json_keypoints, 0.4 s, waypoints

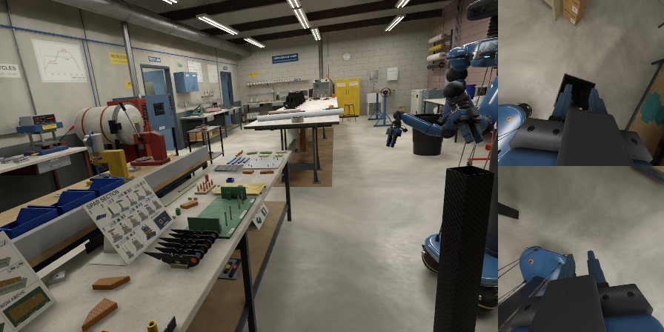R 423 -350 953, 31 15 -94, 43 -90 0, 26. L 515 640 1172, -6 56 -82, 96 25 10, 34. Base. Camera 1309 1805 1434, 7 -97 -25, -99 -5 -9
{"right": {"points": [386.5, -367.6, 1066.3, 413.3, -329.2, 953.5, 433.1, -370.7, 953.4]}, "left": {"points": [522.3, 572.6, 1270.6, 541.2, 647.0, 1174.5, 488.8, 633.3, 1169.0]}, "base": [0.0, 0.0, 0.000]}

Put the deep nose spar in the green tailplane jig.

{"right": {"points": [386.4, -367.2, 1066.6, 413.2, -328.9, 953.8, 433.0, -370.3, 953.8]}, "left": {"points": [522.3, 572.6, 1270.4, 541.3, 647.0, 1174.2, 488.9, 633.4, 1168.8]}, "base": [7.8, 2.4, -0.003]}
